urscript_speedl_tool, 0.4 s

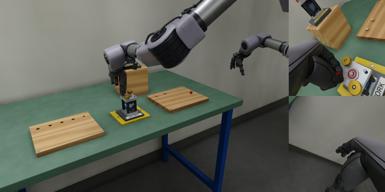R 570 420 1343, 20 97 10, -17 -7 98, 96, tips 15 -12 123, 26 105 124, 5 106 125, -16 106 122, -40 102 103. L -110 395 971, 0 100 0, 2 0 -100, 4, tips 15 -38 124, 21 -56 125, 5 -58 125, -12 -43 56, -28 -39 51. Base. Camera 1365, -1 40 92, 100 3 0

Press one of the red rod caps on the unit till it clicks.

speedl(in_tool([0.000, 0.000, 0.000, 0.00, 0.00, 0.00]), a=5) # right
rq_move(0) # right
set_thumb([0.000, 0.000, 0.000]) # right
set_index([0.000, 0.000, 0.000]) # right
set_middle([0.000, 0.000, 0.000]) # right
set_ring([0.000, 0.000, 0.000]) # right
set_little([0.000, 0.000, 0.000]) # right
speedl(in_tool([0.000, 0.000, 0.018, 0.00, 0.00, 0.00]), a=5) # left
rq_move(255) # left
set_thumb([0.000, 0.000, 0.000]) # left
set_index([0.000, 0.000, 0.000]) # left
set_middle([0.000, 0.000, 0.000]) # left
set_ring([0.000, 0.000, 0.000]) # left
set_little([0.000, 0.000, 0.000]) # left
set_base([0.000, 0.000, 0.000])
